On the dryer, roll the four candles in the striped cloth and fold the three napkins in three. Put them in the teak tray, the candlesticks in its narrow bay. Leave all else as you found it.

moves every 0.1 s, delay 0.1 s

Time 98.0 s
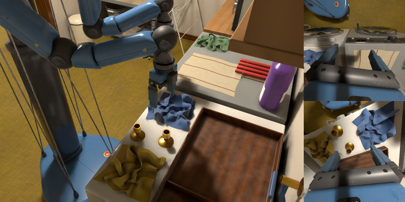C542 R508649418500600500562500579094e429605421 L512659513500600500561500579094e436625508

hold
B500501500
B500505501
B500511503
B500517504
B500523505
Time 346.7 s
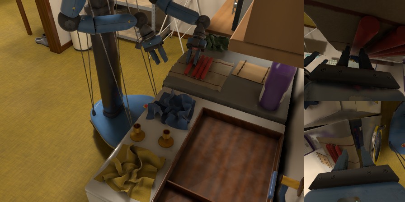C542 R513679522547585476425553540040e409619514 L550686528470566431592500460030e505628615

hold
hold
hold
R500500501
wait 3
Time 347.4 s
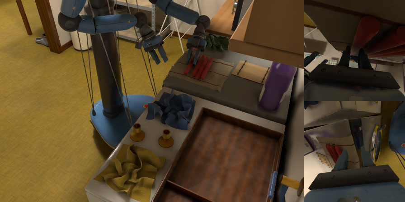C542 R513679522547585476425553540040e409619514 L550686528470566431592500460027e505628615

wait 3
L500496501
L500493501
L500493501
L501493501
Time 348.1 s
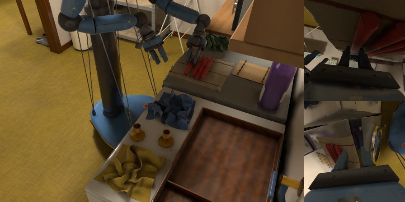C542 R513679522547585476425553540040e409619514 L550684529470566431592500460027e505628615

L501492501
L500493501
L500496501
hold
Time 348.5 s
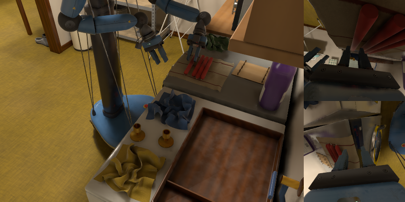C542 R513679522547585476425553540040e409619514 L550681529470566431592500460027e504628616

hold
hold
L500497503503500499513
L500493507506499498500
L500490511509497497500
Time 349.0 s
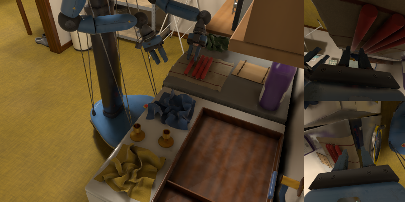C542 R513679522547585476425553540040e409619514 L550680530471569433592500460027e504628616

L500488514511496496500
L499489515512496495500
L497491516513496495500
L497494515512496493500
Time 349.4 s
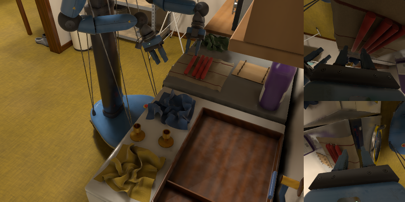C542 R513679522547585476425553540040e409619514 L550676536480581444594500466040e500629619

L496497515510498491500
L496499514508500489500
L495500514506502487500
L494500513505502486500
